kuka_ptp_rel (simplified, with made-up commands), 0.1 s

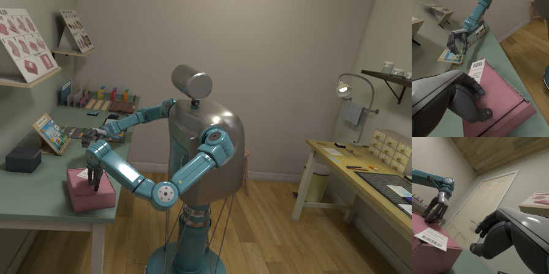R joints 27 67 -34 118 6 8 62, 523 -188 939, 52 62 -58, 47 36 81, 24, tips 15 27 124, 21 67 126, 4 67 125. L joints 66 21 -42 89 76 -88 -38, 530 62 884, 0 0 -100, -4 100 0, 33, tips 15 -22 125, 21 -71 125, 4 -70 125. Torso joints 220. Base. Camera 733 1229 1570, -47 -81 -34, -88 45 16

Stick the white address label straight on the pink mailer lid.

R: PTP_REL {A1 -0.16, A2 -1.00, A3 -0.39, A4 -0.87, A5 -0.48, A6 0.36, A7 -0.53}
R: GRIP(24.2)
L: PTP_REL {A1 0.72, A2 -0.91, A3 -0.21, A4 -1.92, A5 -0.20, A6 0.19, A7 -0.78}
